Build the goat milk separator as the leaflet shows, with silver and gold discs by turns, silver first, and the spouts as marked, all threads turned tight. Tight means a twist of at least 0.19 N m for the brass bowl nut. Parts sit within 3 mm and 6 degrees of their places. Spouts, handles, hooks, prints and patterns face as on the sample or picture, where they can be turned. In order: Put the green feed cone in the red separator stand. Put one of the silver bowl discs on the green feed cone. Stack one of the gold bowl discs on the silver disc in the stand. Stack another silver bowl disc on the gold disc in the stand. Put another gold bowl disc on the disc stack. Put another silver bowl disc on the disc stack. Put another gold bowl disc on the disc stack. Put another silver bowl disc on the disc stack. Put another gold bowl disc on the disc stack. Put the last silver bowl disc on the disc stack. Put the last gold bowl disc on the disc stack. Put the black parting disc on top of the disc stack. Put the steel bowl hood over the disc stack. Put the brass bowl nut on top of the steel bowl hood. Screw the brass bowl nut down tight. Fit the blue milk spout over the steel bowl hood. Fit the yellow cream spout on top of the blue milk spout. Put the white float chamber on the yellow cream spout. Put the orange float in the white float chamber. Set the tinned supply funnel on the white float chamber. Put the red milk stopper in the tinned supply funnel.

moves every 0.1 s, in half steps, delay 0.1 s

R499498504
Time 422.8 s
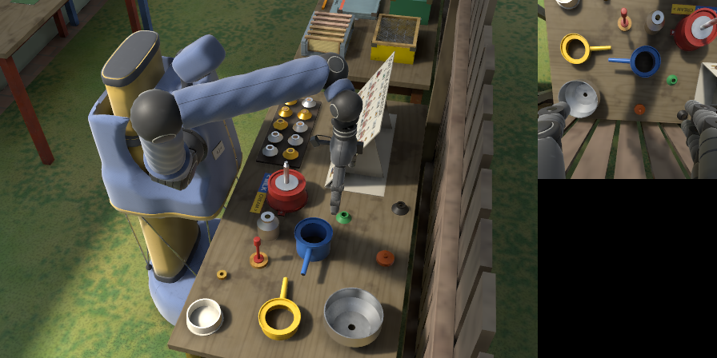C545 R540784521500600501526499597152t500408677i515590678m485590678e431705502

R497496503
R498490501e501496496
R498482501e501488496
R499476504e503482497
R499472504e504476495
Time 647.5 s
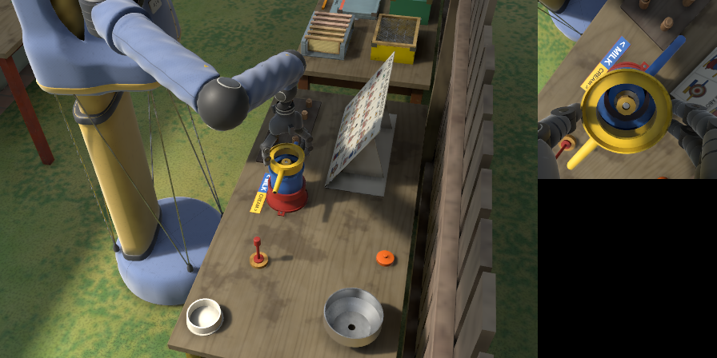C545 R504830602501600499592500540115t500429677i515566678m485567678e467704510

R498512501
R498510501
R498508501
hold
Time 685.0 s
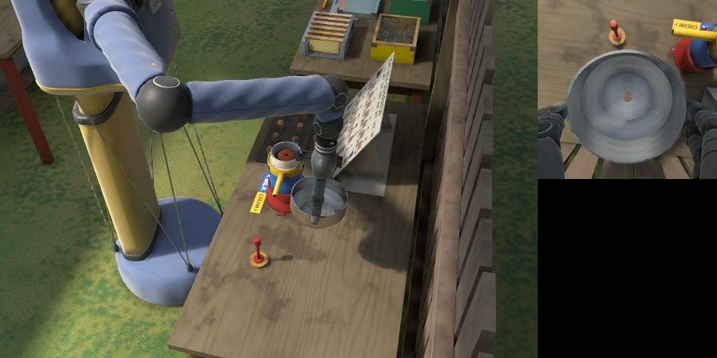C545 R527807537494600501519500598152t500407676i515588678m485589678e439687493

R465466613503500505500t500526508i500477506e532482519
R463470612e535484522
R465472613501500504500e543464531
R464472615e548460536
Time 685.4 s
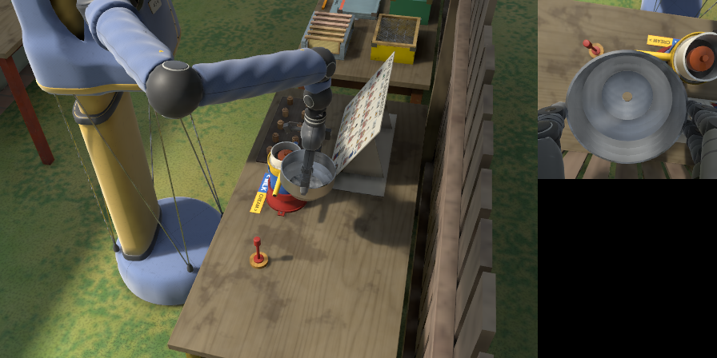C545 R520801560492600501519500598152t500407676i515588678m485589678e445682497

R464474615503500505500e547472534
R462478614e547486534
R465484606e548492536
R467490599501500502500e548496536
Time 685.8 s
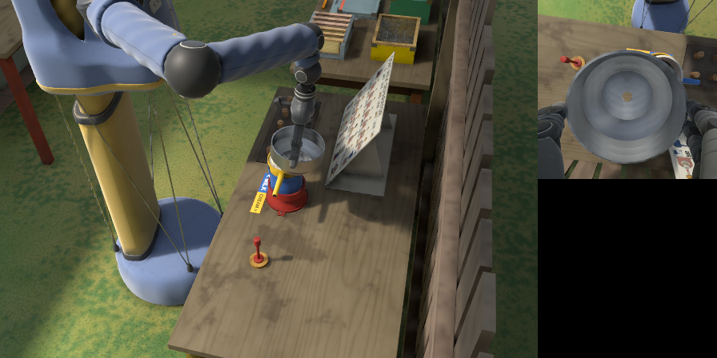C545 R512796586490600501519501598152t500407676i515588678m485589678e458674507

R474500578503500503500e541504532
R482510559e531508523
R488512536501500502500e521514514
R493508519e509510505
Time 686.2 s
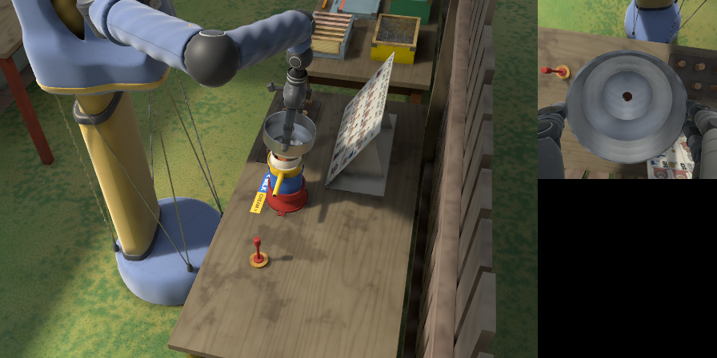C545 R507797600489599502519500598152t500407676i515588678m485589678e466674513

R495502509
R496498505502500501500
hold
hold
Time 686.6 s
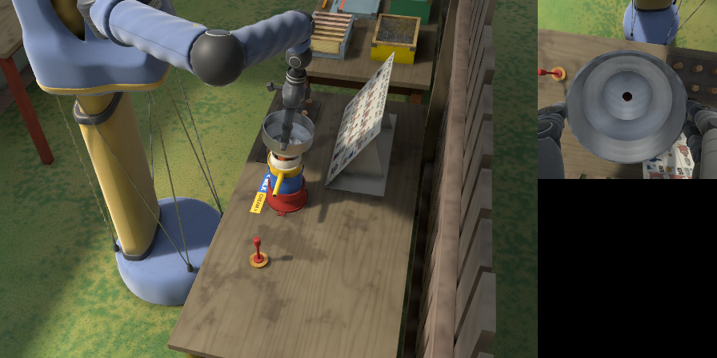C545 R507799602488599502519500598152t500407676i515588678m485589678e466675513

hold
hold
R496504501499500498500
R491510502497500495500
R493510502
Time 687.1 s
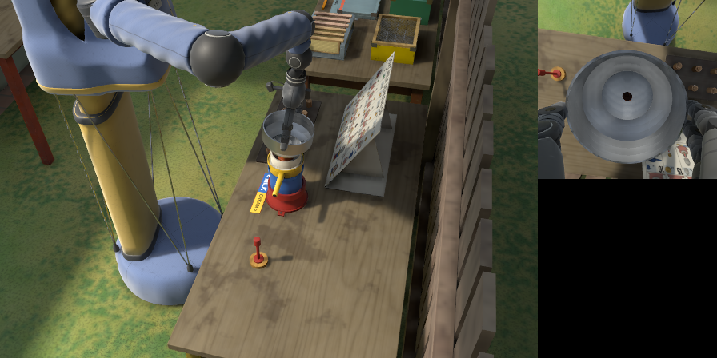C545 R507800602489599502519500598152t500407676i515588678m485589678e466676513

R498504501
R499502502499500496500
R495500505498500491500
R488500505497500487500
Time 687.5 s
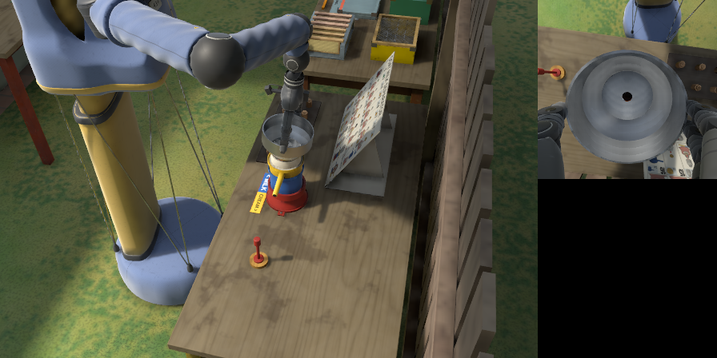C545 R506802602492600501519500598152t500407676i515588678m485589678e466676513

R486500505498500485500
R487502503497500487500
R491502504498500491500
hold
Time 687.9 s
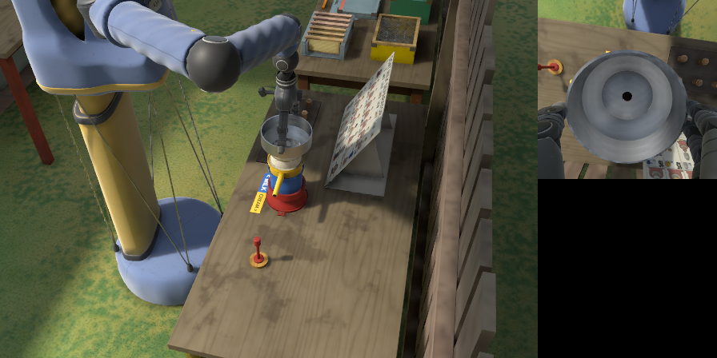C545 R504803602501600499519500598152t500407676i515588678m485589678e464677511

hold
hold
Rt500525508i500476506
hold
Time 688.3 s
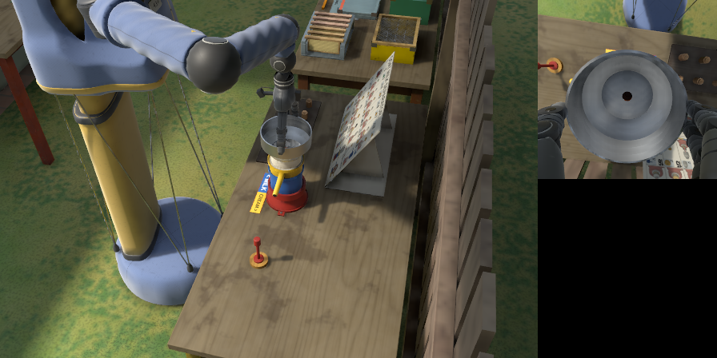C545 R504803602502600499519500598152t500407676i515588678m485589678e464678511

R495500503
R495504505
R495504505m500482505
R497504503
hold
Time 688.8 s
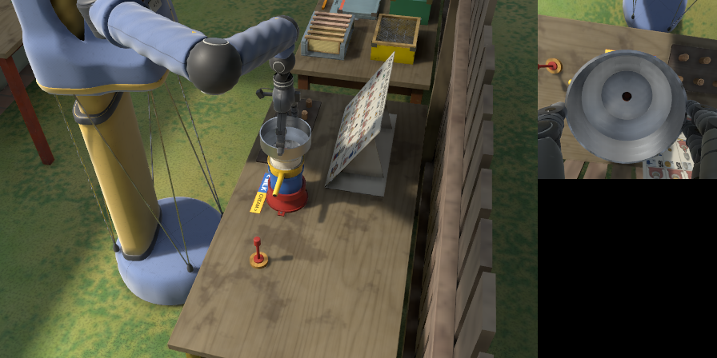C545 R504804602502600499519500598152t500406676i515588678m485588678e465678511

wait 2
Rt500519507i500483505m500487504
Rt500506503i500494502m500496502
Rt500499500i500501500m500501500
Rt500498499i500502500m500502499
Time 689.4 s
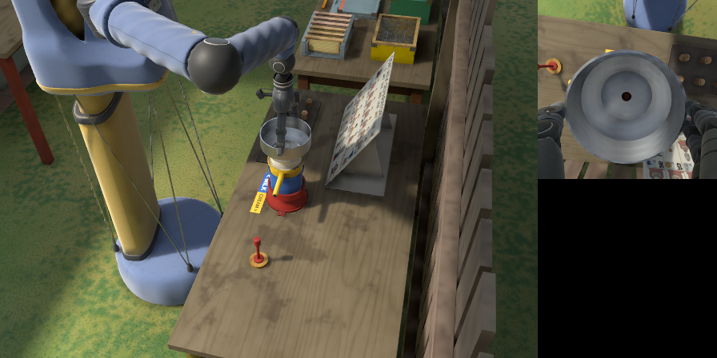C545 R504804602502600499519501598152t500404675i515589678m485590678e465678511

Rt500498498i500504499m500503498
Rt500497498i500504499m500504498
Rt500494496i500508496m500507496
Rt500497498m500506497
Rt500500499
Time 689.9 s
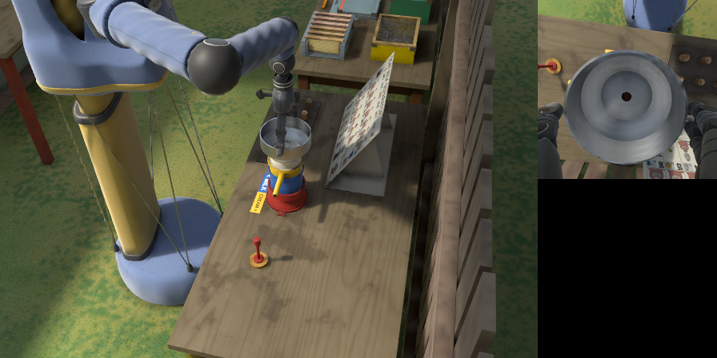C545 R504804602502600499519500598152t500399672i515595676m485595675e465679511

Rt500502501i500502499
hold
hold
hold
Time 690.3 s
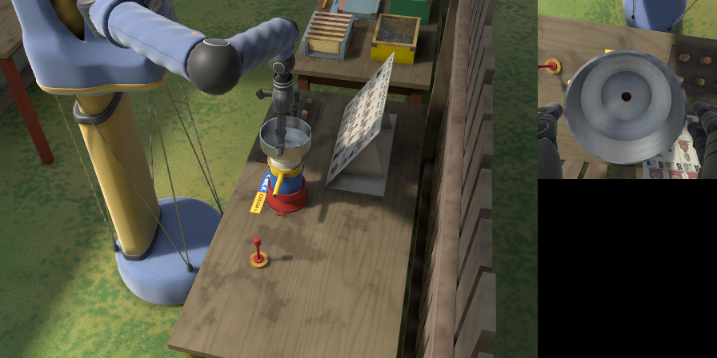C545 R504804602502600499519500598152t500401672i515598674m485597674e465679511

R499484502
R499470502e490482497
R497454503
R497448503
R497464503
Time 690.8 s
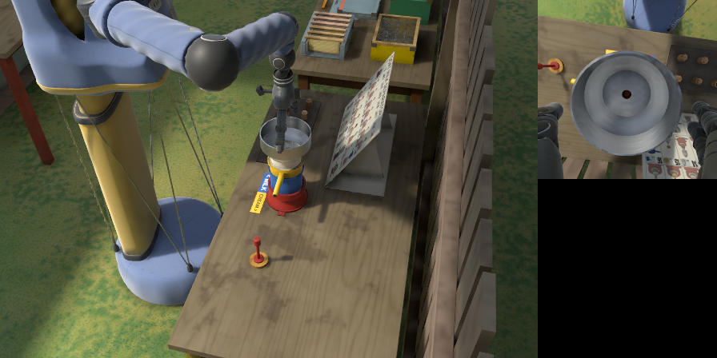C545 R504798602502600500519500598152t500401673i515598674m485597674e463674510

R499484502
hold
hold
hold
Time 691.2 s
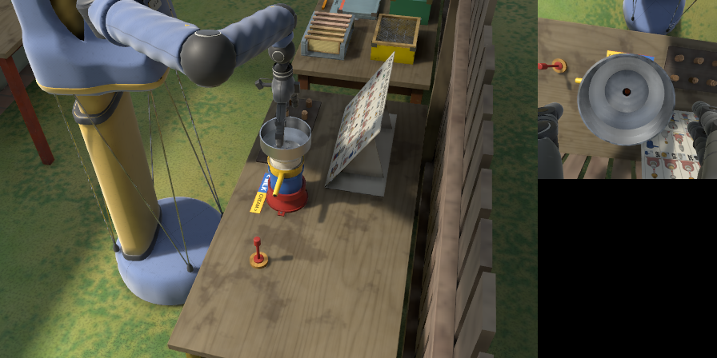C545 R504795602502600499519500598152t500401673i515598674m485597674e462673510

hold
R494492492t500510504i500491504m500492504
R489486478t500513504i500488504m500489504
R482486460i500488504m500489504
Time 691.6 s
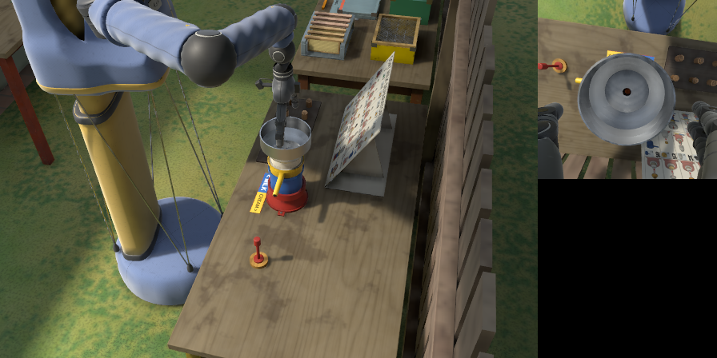C545 R503794601502600499519500598152t500405674i515595675m485594676e459673508

R477490446t500505501i500490501m500490501e436506453
R477494440t500499500i500487500m500487500e429510449
R478498438502500501500t500499500i500488500m500488500e426520453
R476504437t500507500i500488500m500488500e425524455
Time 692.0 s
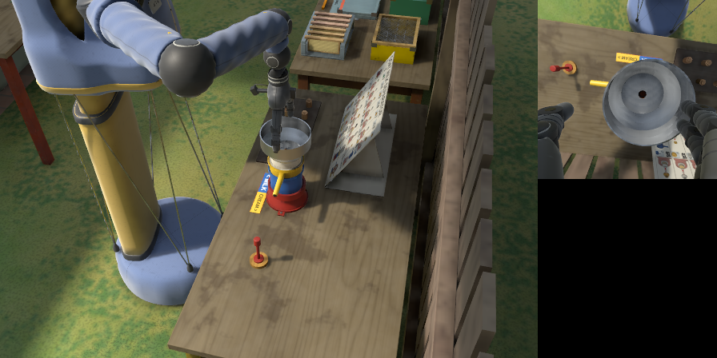C545 R500793591502600500519500598146t500413677i515581678m485581678e450674502

R476504435t500512500i500487500m500488500e423524456
R476504435t500512500i500487500m500488500e422526458
R474506435500500500500t500510500i500487500m500488500e418530459
R474508437t500509500i500487500m500488500e421528464
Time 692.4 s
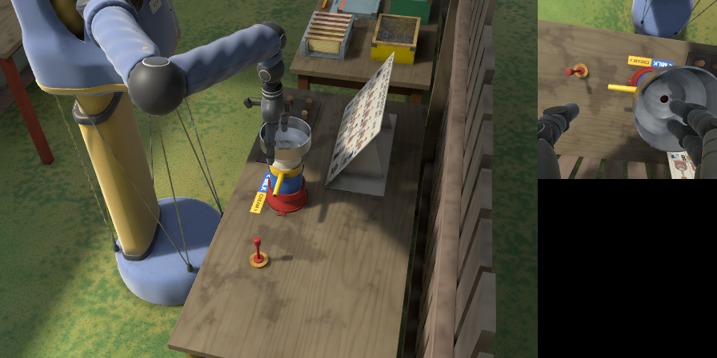C545 R495794577502600501519498598120t500423677i515565678m485566678e434678493

R476510437500500500500t500509500i500487500m500488500
R478510438500500500500t500509499i500487500m500488500
R476512437t500510500i500488500m500488500
R475518439500500500500t500511500i500488500m500488500
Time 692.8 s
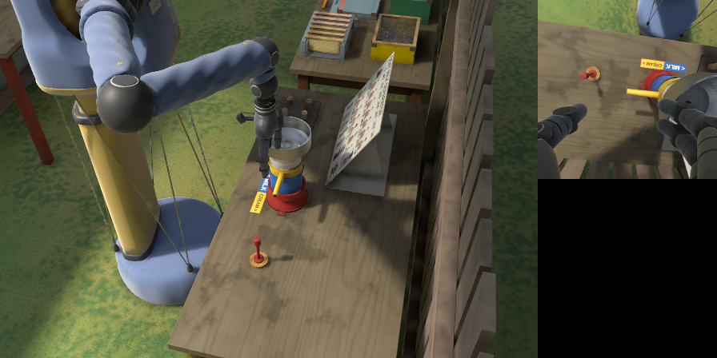C545 R490797561502600502519497598092t500435677i515548678m485550678e414686485

R477522442t500511500i500488500m500488500
R479528442500500500500t500511500i500488500m500488500e438528485
R478532444t500510500i500490500m500488500
R481538449500500500500t500512500i500495500m500495500
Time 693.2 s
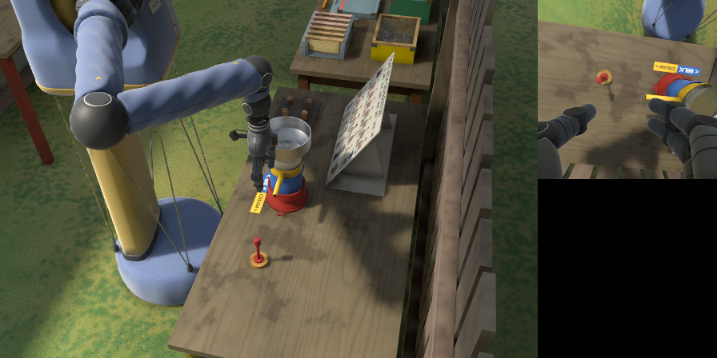C545 R485803548501600503519497598065t500448677i515535678m485537678e401692481

R480544453t500512500i500497500m500495500
R483548456500500500500t500512500
R483552462t500512500
R486556467t500504499i500495499m500495499
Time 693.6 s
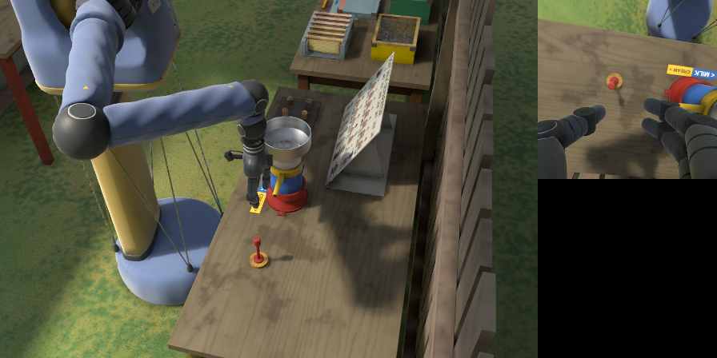C545 R482813538501600504519496598046t500462677i515531678m485531678e393697480

R487558473501500498500t500503500i500499500m500499500
R489560478t500505499i500497500m500497499
R490564483t500512497i500494498m500493498
R493564488502500501500t500501500i500500501m500501500e510508503
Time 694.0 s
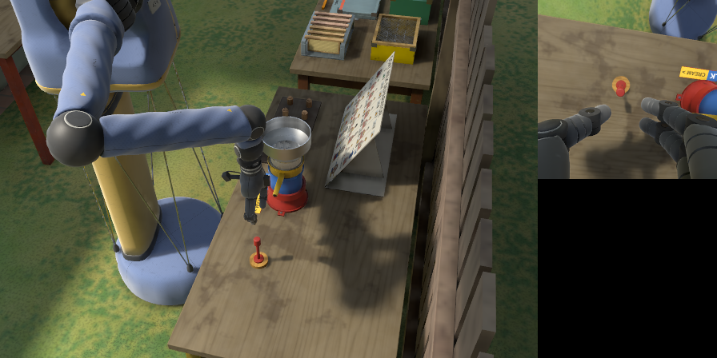C545 R480824533501600505519495598039t500467676i515528678m485528678e391700480

R496564493t500498501i500503501m500503501e514506502
R497562495e518506501
R495558496e516510500
R496540499
